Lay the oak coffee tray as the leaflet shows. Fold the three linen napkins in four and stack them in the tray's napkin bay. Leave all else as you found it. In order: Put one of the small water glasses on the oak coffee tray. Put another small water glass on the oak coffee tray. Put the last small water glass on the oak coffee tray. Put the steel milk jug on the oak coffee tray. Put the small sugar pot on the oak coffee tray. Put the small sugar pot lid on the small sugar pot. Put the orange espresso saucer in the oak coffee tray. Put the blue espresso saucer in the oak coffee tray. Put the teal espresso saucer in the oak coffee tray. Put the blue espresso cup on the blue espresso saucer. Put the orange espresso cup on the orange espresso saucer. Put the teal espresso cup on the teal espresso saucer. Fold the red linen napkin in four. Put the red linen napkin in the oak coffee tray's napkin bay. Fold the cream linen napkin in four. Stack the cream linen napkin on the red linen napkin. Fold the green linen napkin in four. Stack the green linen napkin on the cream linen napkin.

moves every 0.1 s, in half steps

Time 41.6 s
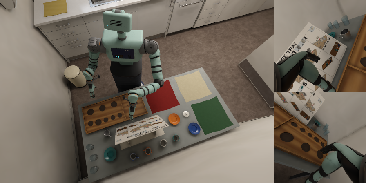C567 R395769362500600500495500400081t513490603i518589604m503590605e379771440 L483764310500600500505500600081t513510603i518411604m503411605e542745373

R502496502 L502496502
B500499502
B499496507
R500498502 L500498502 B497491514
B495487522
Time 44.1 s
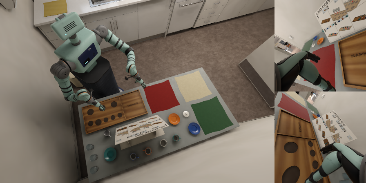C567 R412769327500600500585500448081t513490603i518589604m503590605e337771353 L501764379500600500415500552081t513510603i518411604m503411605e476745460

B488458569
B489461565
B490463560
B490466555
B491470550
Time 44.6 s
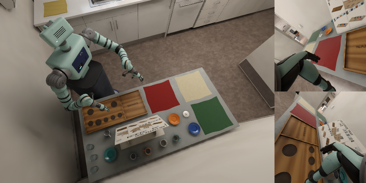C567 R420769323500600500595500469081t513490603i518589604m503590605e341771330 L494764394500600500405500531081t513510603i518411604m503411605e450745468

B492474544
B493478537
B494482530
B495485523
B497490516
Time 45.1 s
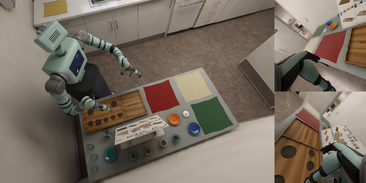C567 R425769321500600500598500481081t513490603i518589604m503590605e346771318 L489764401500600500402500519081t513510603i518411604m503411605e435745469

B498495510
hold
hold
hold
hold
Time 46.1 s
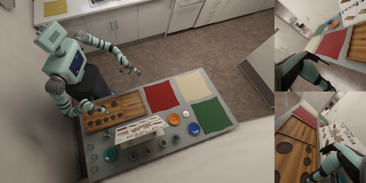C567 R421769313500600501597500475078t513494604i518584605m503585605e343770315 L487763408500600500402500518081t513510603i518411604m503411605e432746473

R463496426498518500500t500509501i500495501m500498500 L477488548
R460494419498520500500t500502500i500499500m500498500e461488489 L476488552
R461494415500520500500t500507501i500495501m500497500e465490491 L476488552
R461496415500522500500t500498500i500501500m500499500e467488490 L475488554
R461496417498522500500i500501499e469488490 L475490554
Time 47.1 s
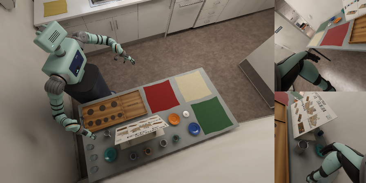C567 R400767267500600501580500440072t513498605i518582605m503582605e326763307 L474758437500600500402500518081t513510603i518411604m503411605e419747499

R459494417498522500500e495488485 L475488554
R463498418498520500500e499490485 L475490554
R467512427498518502500e503496493 L475488554
R473526440498514502500e506502501 L476488552
R483540460498508500500 L477490547
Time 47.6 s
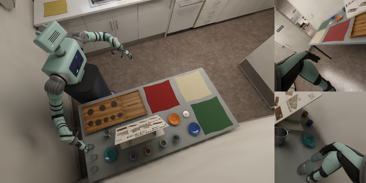C567 R391772247500600500569500428072t513498605i518582605m503582605e326761305 L467755451500600500402500518081t513510603i518411604m503411605e409744512

R494548478 L481492537
R500544488 L489494528
R501532494 L492494521
R500516498 L494496511
hold
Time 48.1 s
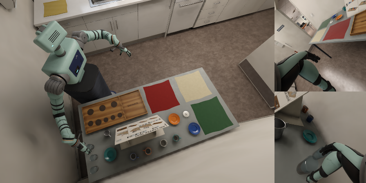C567 R391781244500600500569500428072t513498605i518582605m503582605e327764308 L465754457500600500402500518081t513510603i518411604m503411605e404742517

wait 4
R498494502 L500496502
hold
L498496502
hold
hold
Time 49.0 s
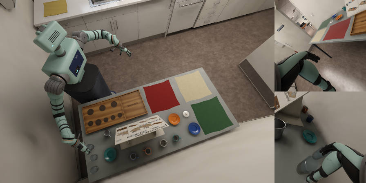C567 R391780244500600500569500428072t513498605i518582605m503582605e327764308 L465754457500600500402500518081t513510603i518411604m503411605e404741517

R500504500
R500514502
R500524502
R500530502502502502500
R502530502
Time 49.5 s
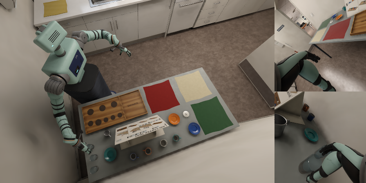C567 R391786244500600500569501427072t513498605i518582605m503582605e327765310 L465754457500600500402500518081t513510603i518411604m503411605e404741517

R502526500
R500520502
R498514502
R498506502
hold
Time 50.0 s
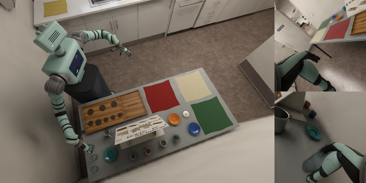C567 R391791244499600501568501427072t513498605i518582605m503582605e327766312 L465754457500600500402500518081t513510603i518411604m503411605e404741517

R500498500
hold
Rt500501499i500496500m500497500
Rt500503499i500493500m500495500
Rt500504500m500495500
Rt500505500i500493500m500495500
Rt500506500i500493500m500495500
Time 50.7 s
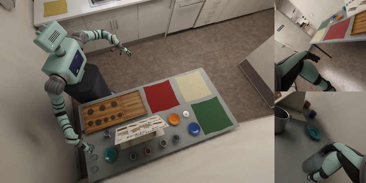C567 R391792244499600501568501427062t513501605i518575605m504577605e327766312 L465754457500600500402500518081t513510603i518411604m503411605e404741517

Ri500494500m500495500
Rt500505500i500494500m500495500
Rt500505500i500495500m500495500
Rt500505500i500495500m500495500
Rt500505500i500495500m500495500
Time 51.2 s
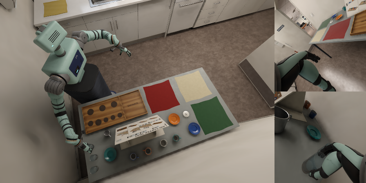C567 R391792244499600501568501427048t513508604i518567605m504569605e327766312 L465754457500600500402500518081t513510603i518411604m503411605e404741517

Rt500499500i500501500m500495500
Rt500499500i500501500m500495500
Rm500498500
Rt500507500i500496500
Rt500513499i500493499m500499499
Rt501517498i500490499m500497499
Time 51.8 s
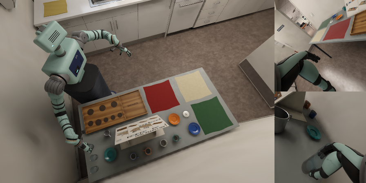C567 R391792244499600501568501427045t513509604i518566605m504566605e327766312 L465754457500600500402500518081t513510603i518411604m503411605e404741517

Rm500496499
Ri499490499m500494499
hold
hold
R498480502
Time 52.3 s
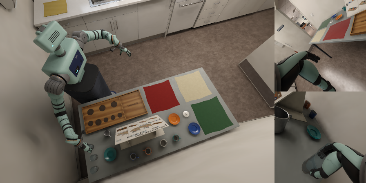C567 R391792244499600501568501427043t513510604i518566605m503566605e327766312 L465754457500600500402500518081t513510603i518411604m503411605e404741517

R497462504e501498494
R499446508498498498500
R500434512
R507434530
R517442548
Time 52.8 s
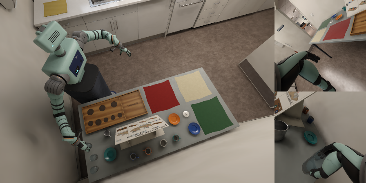C567 R392778248500600500569499428043t513510604i518565605m503565605e326764309 L465754457500600500402500518081t513510603i518411604m503411605e404741517

R527452564
R531460575e517508507
R534464578e523512508
R536468576e528510505
R545478574
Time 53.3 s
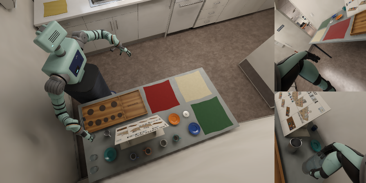C567 R400767267500600499569499428043t513510604i518565605m503565605e331766311 L465754457500600500402500518081t513510603i518411604m503411605e404741517

R554490569
R561498566
R563502565
R563504565
R563504563
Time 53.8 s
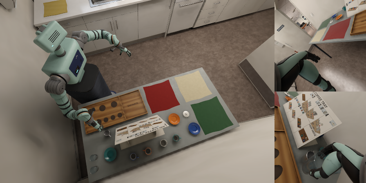C567 R417767285500600499569500427043t513510604i518565605m503565605e345770314 L465754457500600500402500518081t513510603i518411604m503411605e404741517

R563504563
R563504565
R561504563
R561504563
R561504563
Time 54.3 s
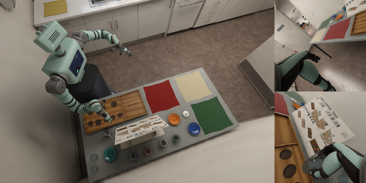C567 R435770303500600500569500428043t513510604i518565605m503565605e362772323 L465754457500600500402500518081t513510603i518411604m503411605e404741517

R560510560
R553528551e528494503
R546544537e512494488
R532550522t500515499e499496484
R518550512e491496482
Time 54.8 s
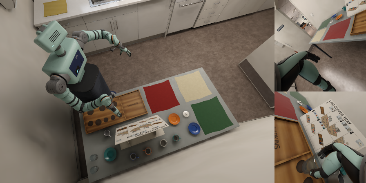C567 R450779316500600499569500427043t513510604i518565605m503565605e369771324 L465754457500600500402500518081t513510603i518411604m503411605e404741517

R507542503
R500530498
R496514497
hold
hold
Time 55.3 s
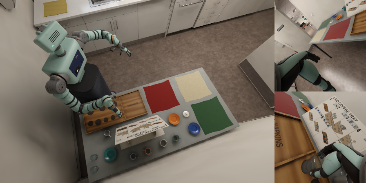C567 R451786316500600500569500428043t512510605i518565605m503565605e367771322 L465754457500600500402500518081t513510603i518411604m503411605e404741517

hold
hold
hold
R496498497
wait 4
R500498498
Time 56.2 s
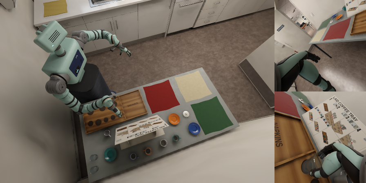C567 R451787316500600500569500428043t512510605i518565605m503565605e366771322 L465754457500600500402500518081t513510603i518411604m503411605e404741517

R501500496
R500502498
R498504500
R498504500
R498502500
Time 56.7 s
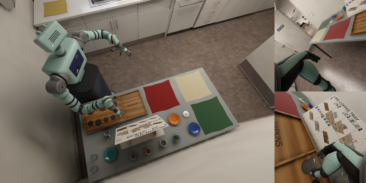C567 R451788315500600500569500428043t512510605i518565605m503565605e366771321 L465754457500600500402500518081t513510603i518411604m503411605e404741517

R498502500
R498502500
R498502498
R498502498
R496502499
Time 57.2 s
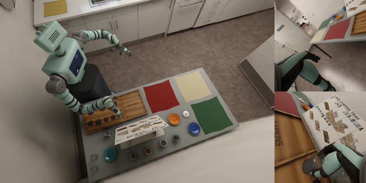C567 R451789315500600500569500428043t512510605i518565605m503565605e366771321 L465754457500600500402500518081t513510603i518411604m503411605e404741517

R498498500
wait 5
Rt502514498
Rt501507500i500496500m500498500
Rt500499500i500501500m500501500
hold
Rt500498500i500502500m500502500
Rt500498500i500502500m500502500
Rt500497500i500503500m500503500
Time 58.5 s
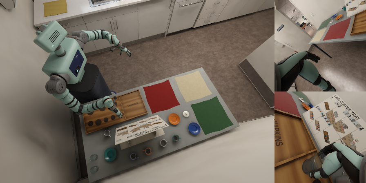C567 R452789315500600500569500428049t512507605i518568605m503568605e366771321 L465754457500600500402500518081t513510603i518411604m503411605e404741517

Rt500492500i500509500m500510500
Rt500489500i500513500m500513500
Rt501492500
hold
hold
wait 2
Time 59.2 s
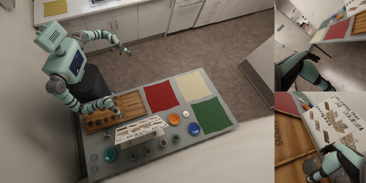C567 R452789315500600500569500428072t513497605i518581606m503581605e366771321 L465754457500600500402500518081t513510603i518411604m503411605e404741517

hold
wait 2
R496486499
R496472499
R498454500
R498436500
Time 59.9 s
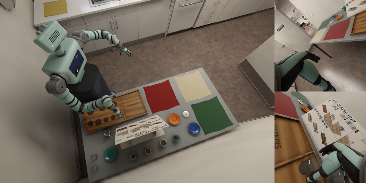C567 R451782315500600500569500428072t513497605i518581606m503581605e368771323 L465754457500600500402500518081t513510603i518411604m503411605e404741517

R488438486
R474452465e503498494
R460468444e482498476
R448480429e466498467
R445488424e456496463
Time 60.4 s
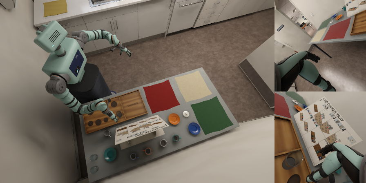C567 R442772302500600500569500428072t513497605i518581606m503581605e366771320 L465754457500600500402500518081t513510603i518411604m503411605e404741517

R446490422e453494460
R446490422e453490460
R445490424e451488460
R445490424
R445490424
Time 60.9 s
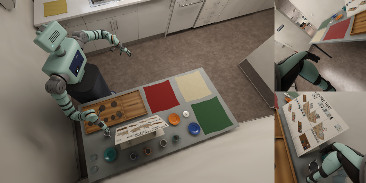C567 R427770281500600500569500428072t513497605i518581606m503581605e352768310 L465754457500600500402500518081t513510603i518411604m503411605e404741517

R448494421
R454498418
R461502417
R463506416
R463508416
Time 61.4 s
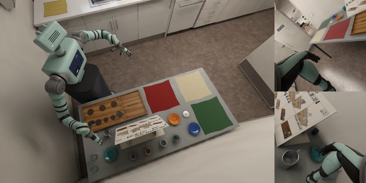C567 R416771258500600500569500428072t513497605i518581606m503581605e341762301 L465754457500600500402500518081t513510603i518411604m503411605e404741517

R465508416
R465506416
R465506414
R465508414
R465508416
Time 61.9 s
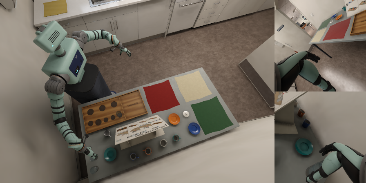C567 R406774233500600501569500428072t513497605i518581606m503581605e337756294 L465754457500600500402500518081t513510603i518411604m503411605e404741517

R469520429
R477538449
R487552473
R496558491
R500552502
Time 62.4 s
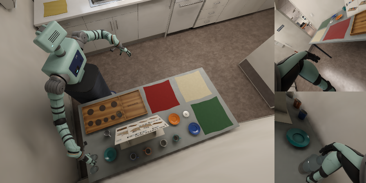C567 R402787223500600500569500428072t513497605i518581606m503581605e337755293 L465754457500600500402500518081t513510603i518411604m503411605e404741517

R499538504e509516516
R500522502
hold
hold
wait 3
R499496504
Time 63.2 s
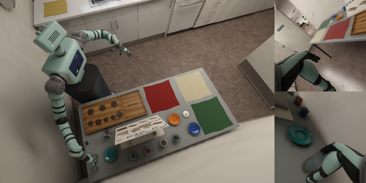C567 R402791223500600500569500428072t513497605i518581606m503581605e339757295 L465754457500600500402500518081t513510603i518411604m503411605e404741517

hold
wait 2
Rt500504500i500496500m500495500
hold
Ri500496500
Rt500503500i500496500m500495500
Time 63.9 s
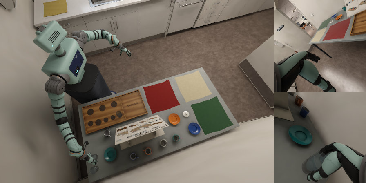C567 R402791224500600500569500428064t513500605i518578605m503577605e339757295 L465754457500600500402500518081t513510603i518411604m503411605e404741517

Rt500503500i500496500m500495500
Rt500503500i500496500m500495500
Rt500503500i500496500m500495500
Rt500503500i500496500m500495500
Rt500503500i500496500m500495500
